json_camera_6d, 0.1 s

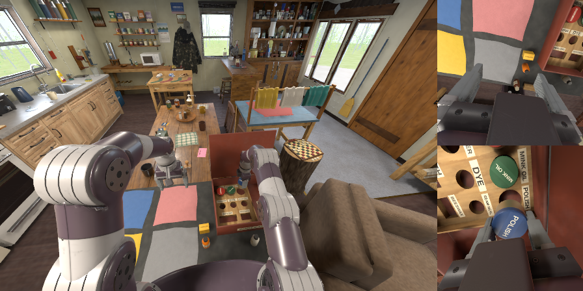R 154 234 929, 0 78 63, -12 -63 77, 56. L -194 174 638, 0 77 63, 99 -8 10, 94. Base. Camera 896, 0 -77 -64
{"right": {"position": [0.154, 0.234, 0.929], "rotation": [-0.992, 0.078, -0.095, -0.123, -0.627, 0.769], "gripper": 0.056}, "left": {"position": [-0.194, 0.174, 0.638], "rotation": [-0.128, -0.629, 0.767, 0.992, -0.081, 0.099], "gripper": 0.094}, "base": [0.000, 0.000, 0.000]}

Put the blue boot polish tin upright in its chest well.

{"right": {"position": [0.154, 0.237, 0.933], "rotation": [-0.992, 0.077, -0.096, -0.123, -0.630, 0.767], "gripper": 0.051}, "left": {"position": [-0.194, 0.174, 0.638], "rotation": [-0.128, -0.628, 0.767, 0.992, -0.081, 0.099], "gripper": 0.094}, "base": [0.000, 0.000, 0.000]}
